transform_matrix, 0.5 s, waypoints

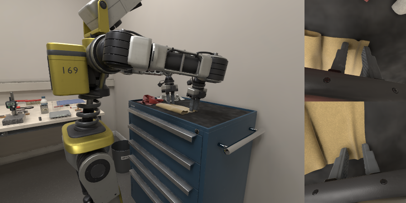R 532 -93 409, 0 17 -99, 100 0 0, 26. L 534 105 409, 1 -17 -99, 100 0 1, 26. Base. Camera -117 -626 614, 55 81 -20, 83 -56 0
right matrix: 0.001 1.000 0.001 0.532 0.985 -0.001 0.171 -0.093 0.171 0.000 -0.985 0.409; gripper: 0.026
left matrix: -0.003 1.000 0.006 0.534 0.985 0.004 -0.170 0.105 -0.170 0.005 -0.985 0.409; gripper: 0.026
base: 0.000 0.000 0.000

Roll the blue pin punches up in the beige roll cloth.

right matrix: 0.001 1.000 0.001 0.531 0.985 -0.001 0.171 -0.093 0.171 0.000 -0.985 0.407; gripper: 0.020
left matrix: -0.003 1.000 0.005 0.534 0.985 0.004 -0.170 0.105 -0.170 0.004 -0.985 0.408; gripper: 0.020
